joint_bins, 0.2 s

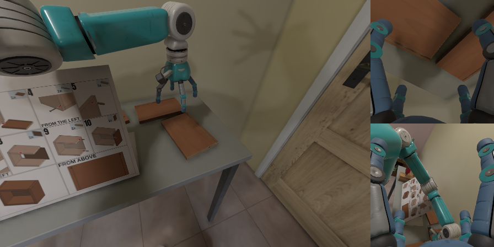R joints 62 35 -8 104 133 -75 76, 342 -79 626, -40 91 -7, 90 37 -25, 126, tips 0 -73 123, 72 0 123, 0 72 123, -72 0 123. L joints 56 22 -46 68 48 -95 -12, 549 164 133, 7 6 -100, -58 81 1, 120, tips 0 67 123, 67 0 123, 0 -67 124, -67 0 124. Torso joints 581. Base. Head 16 40. Camera 158 23 364, 73 21 -65, 27 -96 0

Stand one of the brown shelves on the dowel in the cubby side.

128 128 128 128 128 128 128 255 128 128 128 128 128 128 128 128 128 128 128 128 122 114 129 122 125 129 155 243 128 128 128 128 128 128 128 128 128 128 128 128 128 128 128 128 128 128
